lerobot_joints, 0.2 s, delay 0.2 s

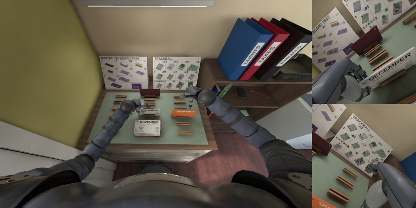R joints 29 44 -43 113 16 -69 51, 558 -216 175, 17 0 -99, 99 -1 17, 96, tips 15 -19 119, 21 113 120, 4 113 121, -13 114 118, -28 109 99. L joints 14 17 -31 103 3 -74 34, 523 123 84, 0 -3 -100, -100 1 0, 16, tips 15 -30 124, 21 -60 125, 4 -60 126, -12 -61 122, -27 -62 109. Torso joints 864. Base. Head 0 54. Camera 123 0 716, 58 0 -81, 0 -100 0
{"right_j1.pos": 28.6, "right_j2.pos": 43.8, "right_j3.pos": -42.9, "right_j4.pos": 112.7, "right_j5.pos": 16.5, "right_j6.pos": -69.2, "right_j7.pos": 51.2, "right_grip.pos": 100, "right_thumb_x.pos": 15.1, "right_thumb_y.pos": -19.0, "right_thumb_z.pos": 118.9, "right_index_x.pos": 21.4, "right_index_y.pos": 112.9, "right_index_z.pos": 120.3, "right_middle_x.pos": 3.7, "right_middle_y.pos": 113.3, "right_middle_z.pos": 121.2, "right_ring_x.pos": -12.6, "right_ring_y.pos": 114.0, "right_ring_z.pos": 118.0, "right_little_x.pos": -27.6, "right_little_y.pos": 109.1, "right_little_z.pos": 99.0, "left_j1.pos": 14.2, "left_j2.pos": 16.8, "left_j3.pos": -30.8, "left_j4.pos": 103.2, "left_j5.pos": 3.4, "left_j6.pos": -74.2, "left_j7.pos": 34.3, "left_grip.pos": 16, "left_thumb_x.pos": 15.1, "left_thumb_y.pos": -29.8, "left_thumb_z.pos": 124.5, "left_index_x.pos": 21.0, "left_index_y.pos": -60.5, "left_index_z.pos": 125.4, "left_middle_x.pos": 3.8, "left_middle_y.pos": -60.4, "left_middle_z.pos": 125.5, "left_ring_x.pos": -12.3, "left_ring_y.pos": -61.4, "left_ring_z.pos": 121.8, "left_little_x.pos": -27.5, "left_little_y.pos": -62.0, "left_little_z.pos": 109.5, "t1.pos": 864.3, "forward.pos": 0.0, "left.pos": 0.0, "turn_left.pos": 0.0, "pan.pos": 0.1, "tilt.pos": 54.4}

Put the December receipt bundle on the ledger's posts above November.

{"right_j1.pos": 28.6, "right_j2.pos": 43.8, "right_j3.pos": -42.9, "right_j4.pos": 112.7, "right_j5.pos": 16.5, "right_j6.pos": -69.2, "right_j7.pos": 51.2, "right_grip.pos": 100, "right_thumb_x.pos": 14.9, "right_thumb_y.pos": -20.0, "right_thumb_z.pos": 119.0, "right_index_x.pos": 21.2, "right_index_y.pos": 113.0, "right_index_z.pos": 120.8, "right_middle_x.pos": 3.8, "right_middle_y.pos": 113.3, "right_middle_z.pos": 121.2, "right_ring_x.pos": -12.6, "right_ring_y.pos": 114.2, "right_ring_z.pos": 117.9, "right_little_x.pos": -28.1, "right_little_y.pos": 111.1, "right_little_z.pos": 97.3, "left_j1.pos": 14.2, "left_j2.pos": 16.8, "left_j3.pos": -30.8, "left_j4.pos": 103.2, "left_j5.pos": 3.4, "left_j6.pos": -74.2, "left_j7.pos": 34.3, "left_grip.pos": 2, "left_thumb_x.pos": 15.2, "left_thumb_y.pos": -36.9, "left_thumb_z.pos": 124.4, "left_index_x.pos": 21.0, "left_index_y.pos": -52.8, "left_index_z.pos": 125.5, "left_middle_x.pos": 3.8, "left_middle_y.pos": -51.5, "left_middle_z.pos": 125.6, "left_ring_x.pos": -12.3, "left_ring_y.pos": -52.7, "left_ring_z.pos": 121.9, "left_little_x.pos": -27.5, "left_little_y.pos": -52.8, "left_little_z.pos": 109.5, "t1.pos": 864.3, "forward.pos": 0.0, "left.pos": 0.0, "turn_left.pos": 0.0, "pan.pos": 0.1, "tilt.pos": 54.4}
